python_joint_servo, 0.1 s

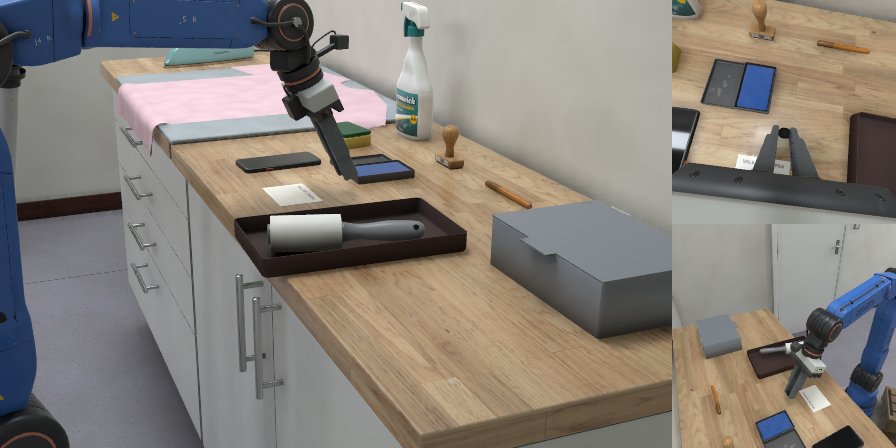R joints -61 -5 101 -7 60 17, 590 436 45, 29 30 -91, 72 -70 0, 20. Camera 1199 -972 499, -38 86 -34, 91 41 0
arm.servo_j([-1.057, -0.080, 1.762, -0.124, 1.049, 0.295])
arm.gripper.move(0.020)

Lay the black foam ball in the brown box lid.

arm.servo_j([-1.058, -0.079, 1.719, -0.122, 1.091, 0.291])
arm.gripper.move(0.017)
